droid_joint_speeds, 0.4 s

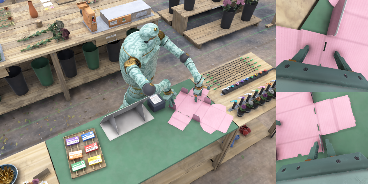R joints 111 38 -130 129 -154 77 -92, 444 -181 66, 43 -4 -90, -9 -100 0, 25. L joints 71 5 -67 58 82 -102 75, 600 45 16, 15 -1 -99, -8 -100 0, 84. Torso joints 293. Base. Camera 856 -1460 1632, -35 59 -73, 87 50 -1

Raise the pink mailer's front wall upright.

[-0.01, -0.03, 0.01, -0.01, 0.00, 0.01, 0.02, 1.00, 0.00, 0.00, 0.00, 0.01, 0.00, 0.00, 0.01, 0.23, -0.001, 0.000, 0.000, 0.000]
